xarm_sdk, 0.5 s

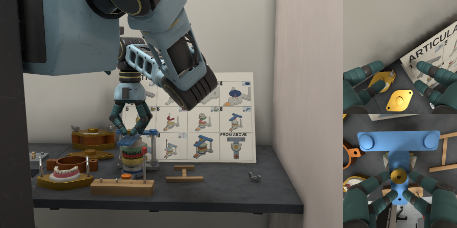R 351 103 133, -5 -2 -100, 51 -86 -1, 31, tips 19 -24 131, 19 23 130, -19 12 127, -19 -12 127. L 512 320 270, 60 12 -79, 5 -99 -11, 49, tips 18 33 116, 19 -33 116, -19 -32 116, -19 32 116. Base. Camera -428 -743 398, 73 65 -19, 66 -75 -1
right.set_servo_cartesian([350.6, 103.1, 133.5, -179.4, 2.8, 30.9])
right.set_gripper_position(238)
right.move_thumb(18.7, -24.0, 130.7)
right.move_index(18.6, 23.5, 130.3)
right.move_middle(-18.6, 12.3, 127.3)
right.move_ring(-18.6, -11.6, 127.3)
left.set_servo_cartesian([512.1, 319.7, 269.7, -172.2, -37.1, -1.7])
left.set_gripper_position(374)
left.move_thumb(18.5, 32.6, 116.0)
left.move_index(18.6, -32.7, 116.1)
left.move_middle(-18.6, -32.3, 116.1)
left.move_ring(-18.6, 32.5, 116.0)
base.move(0.0, 0.0, 0.0)

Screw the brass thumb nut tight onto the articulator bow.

right.set_servo_cartesian([352.7, 100.6, 136.4, -179.4, 2.9, 42.9])
right.set_gripper_position(274)
right.move_thumb(18.7, -26.1, 131.2)
right.move_index(18.6, 25.9, 130.9)
right.move_middle(-18.6, 25.0, 130.9)
right.move_ring(-18.6, -25.1, 130.9)
left.set_servo_cartesian([511.9, 319.7, 269.8, -172.2, -37.2, -1.7])
left.set_gripper_position(375)
left.move_thumb(18.5, 32.0, 116.3)
left.move_index(18.6, -33.0, 116.2)
left.move_middle(-18.6, -31.9, 116.4)
left.move_ring(-18.6, 32.5, 116.6)
base.move(-0.2, 0.0, 0.0)
